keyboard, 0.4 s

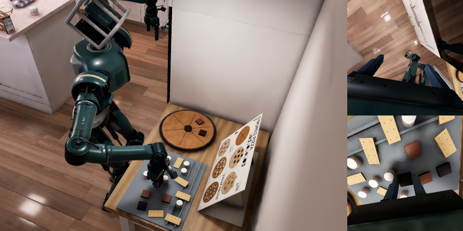R -33 1124 730, 0 100 0, -47 0 -88, 34. L -102 912 1639, 1 100 0, 45 0 -89, 110. Base. Camera 1176, 2 70 71, 100 -3 0

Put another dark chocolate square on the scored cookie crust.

R> d26 r11 w83 q7 x2
